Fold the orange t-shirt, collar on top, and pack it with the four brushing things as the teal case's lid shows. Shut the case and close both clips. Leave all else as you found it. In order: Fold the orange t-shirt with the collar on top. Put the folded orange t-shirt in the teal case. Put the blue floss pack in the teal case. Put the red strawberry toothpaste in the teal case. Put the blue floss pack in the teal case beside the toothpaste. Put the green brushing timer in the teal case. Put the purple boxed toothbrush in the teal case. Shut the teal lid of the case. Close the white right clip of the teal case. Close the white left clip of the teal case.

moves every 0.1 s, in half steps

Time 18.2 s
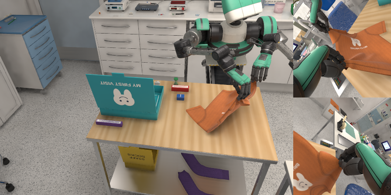C538 R599679473497598479580490441000t518552619i522561626m504554624r488550622l473553610e545661566 L637687518498598483563514576000t520446618i521435627m505449622r488448622l472446609e718695561

R463442488486526496500e475474518 L505446454484524498500
R465444491486526496500e477478517 L503446454482526497500
R467444491485524494500e477482517 L501446454482526497500
R467446491484524496500 L499450453482526497500
R467446493484524496500 L497450451482524497500
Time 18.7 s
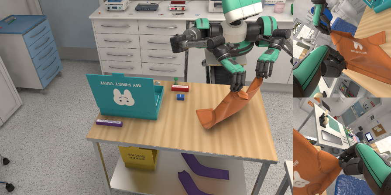C538 R590665470496595468565478427000t518552619i522560626m504554624r488550622l473553610e539656570 L638673506496595470579522558000t520446618i521435627m505449622r488448622l472446609e716689558

R466448495484526496500 L495452451482524497500
R468452499484526496500 L493452450482524497500
R470454499487524494500 L493454450483524495500
R469454501487522492500 L491456450481522493500
R469454501485522492500 L487456450479520493500
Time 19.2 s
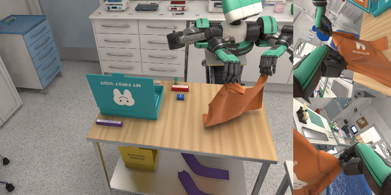C538 R583654468492591459549467419000t518552619i522560626m504554624r488550622l473553610e535653574 L636663494492591459589525539000t520446618i521435627m505449622r488448622l472446609e711682555

R467454503485520492500m501490495 L485458449477518492500
R469456503487520490500 L485458449477518490500m500505498
R469460503487520490500 L484460449477516490500
R471460504485520490500e483488518 L482460449477516490500l500501500
R469460503485520490500 L480462446477518490500r500501500
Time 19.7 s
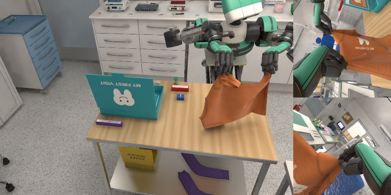C538 R574642469491585448529453417000t518552619i523560626m504554625r488550622l473552610e531651578 L632651479491581442596523518000t520446618i521435627m504450622r488448622l472446609e703673552

R471460506485520490500 L478462446477518490500
R471464506487520490500 L476464446477518492500
R471466506487520490500 L476466446477518492500
R473468506487518492500 L476468448479516493500
R477470505489518492500 L477470452481514493500i498532487
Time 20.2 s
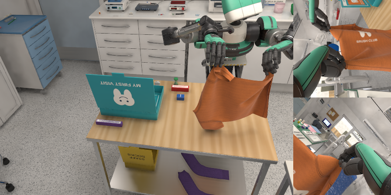C538 R567633469489579440511441420000t518552619i523560626m504554625r488550622l473552610e528649580 L626642465487570430598517499000t520445618i521435627m504450622r488449622l472447609e691662551

R481476505491514493500 L480476460483512493500
R487482504493510495500 L486482470487508494500
R491490503 L493490483492504497500m500504498
R498496502498502500500 Lt500476484i497532486
hold
